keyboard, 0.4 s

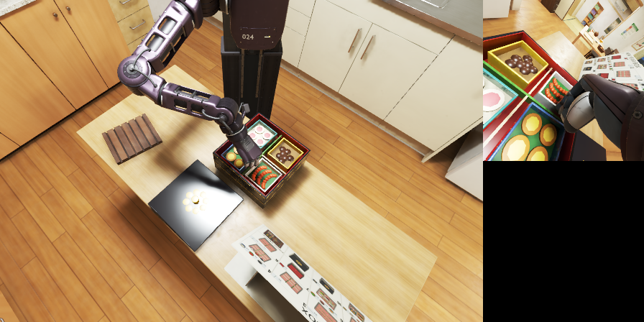R 45 744 392, 0 100 0, 73 0 -68, 0, tips 18 37 67, 15 38 104, 5 37 63, -9 34 56, -19 33 50. Base. Camera 879, 1 89 46, 100 -2 0

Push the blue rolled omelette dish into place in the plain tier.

> a2 f25 s1 index -1 1 -1
